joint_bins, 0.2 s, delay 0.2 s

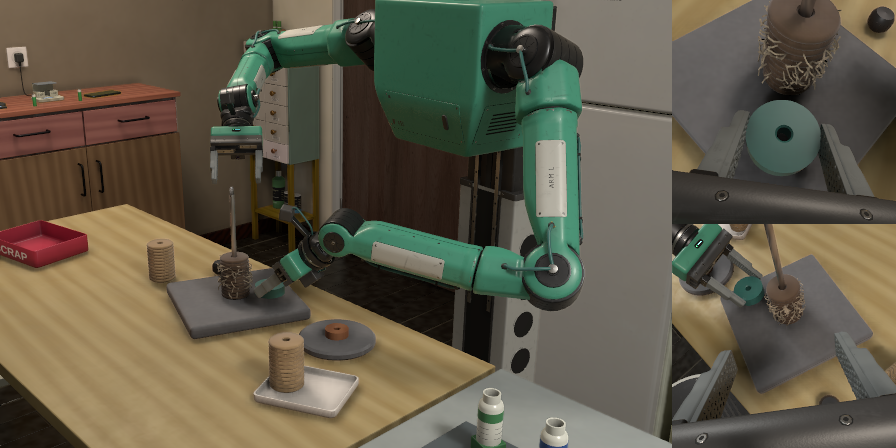R joints 42 80 -63 132 -99 31 -14, 456 -232 228, 39 66 -64, 86 -51 0, 81. L joints 22 29 -53 109 -136 49 -11, 504 -13 66, 33 -69 -65, -90 -44 1, 56. Torso joints 732. Base. Camera 1204 1216 659, -54 -78 -32, -82 57 0

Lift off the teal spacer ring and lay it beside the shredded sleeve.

128 128 128 128 128 128 128 189 127 127 127 125 128 126 126 117 128 128 128 128
